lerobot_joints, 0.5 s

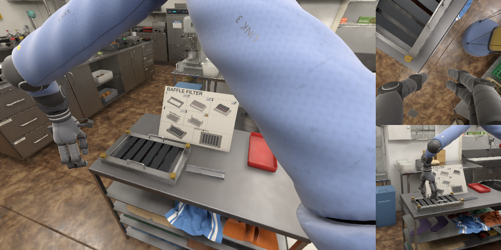R joints 126 -15 -119 90 -50 36 14, 645 322 164, -1 -1 -100, -100 -7 1, 43, tips 0 -36 177, 15 30 178, -15 30 178. Torso joints 652. Head -9 35. Camera 143 -14 634, 80 -12 -58, -15 -99 0
{"j1.pos": 126.2, "j2.pos": -14.6, "j3.pos": -119.4, "j4.pos": 89.8, "j5.pos": -50.3, "j6.pos": 35.6, "j7.pos": 13.5, "grip.pos": 29, "thumb_x.pos": 0.0, "thumb_y.pos": -35.7, "thumb_z.pos": 176.8, "index_x.pos": 15.2, "index_y.pos": 30.2, "index_z.pos": 178.0, "middle_x.pos": -15.2, "middle_y.pos": 30.2, "middle_z.pos": 178.0, "t1.pos": 651.6, "pan.pos": -8.8, "tilt.pos": 35.4}

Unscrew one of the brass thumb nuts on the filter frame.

{"j1.pos": 118.0, "j2.pos": -14.6, "j3.pos": -122.6, "j4.pos": 78.5, "j5.pos": -55.4, "j6.pos": 34.1, "j7.pos": -23.5, "grip.pos": 24, "thumb_x.pos": 0.0, "thumb_y.pos": -31.0, "thumb_z.pos": 176.7, "index_x.pos": 15.2, "index_y.pos": 30.0, "index_z.pos": 178.5, "middle_x.pos": -15.2, "middle_y.pos": 30.0, "middle_z.pos": 178.5, "t1.pos": 652.5, "pan.pos": -8.8, "tilt.pos": 35.4}
